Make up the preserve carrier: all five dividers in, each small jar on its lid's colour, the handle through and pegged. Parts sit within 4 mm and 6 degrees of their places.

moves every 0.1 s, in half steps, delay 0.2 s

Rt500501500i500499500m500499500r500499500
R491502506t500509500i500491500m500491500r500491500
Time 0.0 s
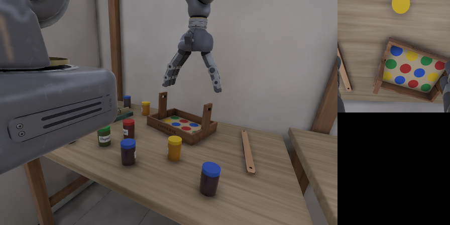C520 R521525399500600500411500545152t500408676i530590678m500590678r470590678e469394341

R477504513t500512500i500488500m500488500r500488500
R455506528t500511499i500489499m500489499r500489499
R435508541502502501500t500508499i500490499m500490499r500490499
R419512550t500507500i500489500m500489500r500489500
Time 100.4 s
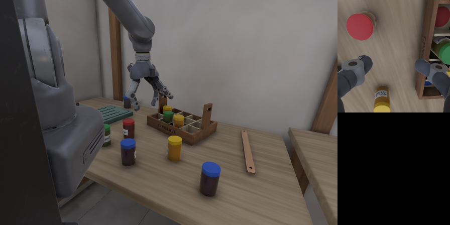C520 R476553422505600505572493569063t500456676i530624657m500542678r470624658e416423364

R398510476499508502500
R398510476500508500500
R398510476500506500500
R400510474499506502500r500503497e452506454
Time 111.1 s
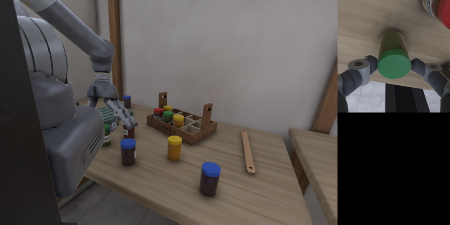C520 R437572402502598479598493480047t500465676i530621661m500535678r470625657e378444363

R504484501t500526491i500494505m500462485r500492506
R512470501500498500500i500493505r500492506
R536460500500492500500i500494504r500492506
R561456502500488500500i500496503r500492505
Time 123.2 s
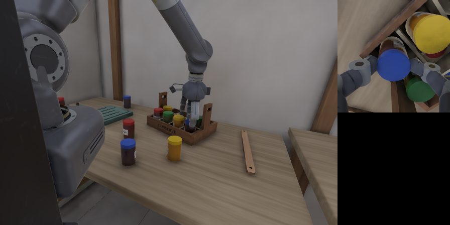C520 R526569419500600505497495600042t500466675i530594677m500532677r470595676e462434380

R500500500500496500500t500513497m500480495
R500500500500494500500t500499500m500499500
R500500500500496500500t500498500m500501500
R500498500t500497500m500502500
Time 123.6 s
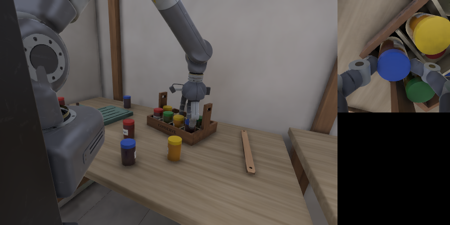C520 R526569419500600505495495600043t500466675i530594677m500532678r470595676e462434379

R500484500t500497500m500503500
R498464499499498502500t500493500i500509496m500508500r500508496
R495440489499494504500t500491500i500517491m500508500r500517491
R488430475499488509500t500494500i500517490r500517490
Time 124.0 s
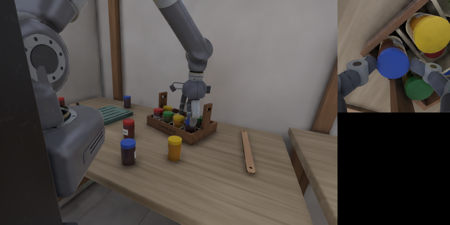C520 R526567419500600505494495600049t500462676i530594677m500534678r470595676e462433379

R473446446499486512500i500516489r500516489
R459470425498484513500i500514489r500512491
R449494414497482515500i500512491r500512491
R443510409497482515500
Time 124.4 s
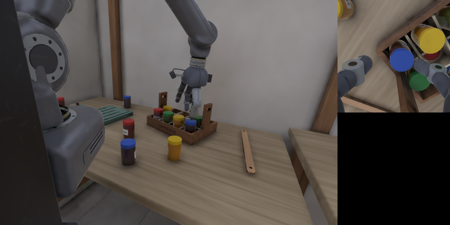C520 R522554411493600505485494599063t500456676i530614665m500542678r470614665e460426369

R435516414494482516500i500504497
R426516420494480516500r500502498
R418518431494480516500
R410518440494482516500e482488481
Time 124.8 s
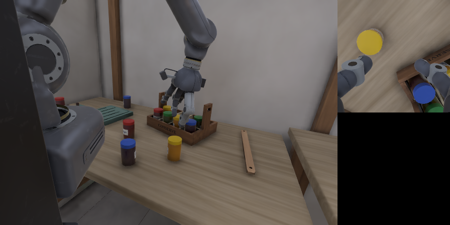C520 R508555392482598501472494596063t500456676i530624657m500542678r470624658e458420358

R402516452493482514500
R398518461493482514500
R403520469494482513500
R410522474494482513500
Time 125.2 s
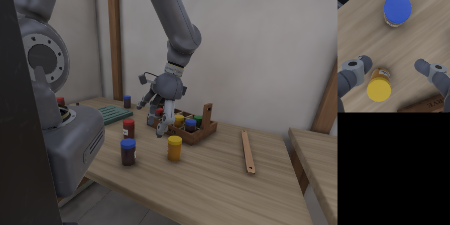C520 R487559380472596494459494591063t500456676i530625657m500542678r470624657e454416352

R434524480493486510500
R462524489496492507500
R483516496
hold
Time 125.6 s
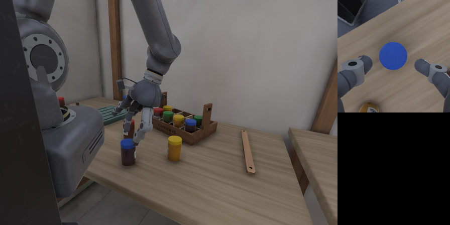C520 R470564374466593486449494586063t500456676i530625657m500542678r470625657e452416352

hold
hold
hold
hold
R499518497499498502500t500505500m500495500
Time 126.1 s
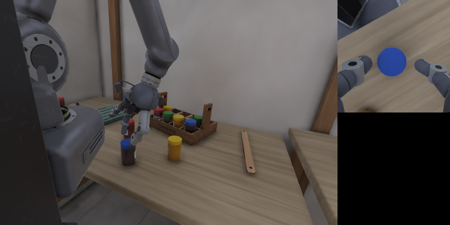C520 R469565374465593486449494586063t500456676i530625657m500542678r470625657e452417354

R501534496
R501532498m500495500
R500520500t500505500m500495500
Rt500505500m500495500
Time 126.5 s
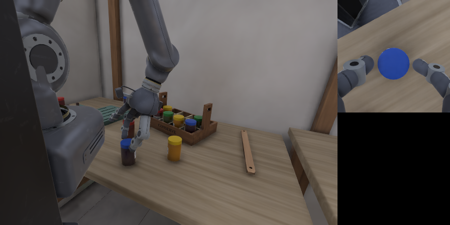C520 R469569373465592485448494585058t500458676i530625657m500539678r470625657e454419358

R500502500m500495500
Rt500505500m500495500
Rt500501500m500501500
Rt500508498i500498501m500486496r500497502
Rt500517495i500495504m500472491r500493506
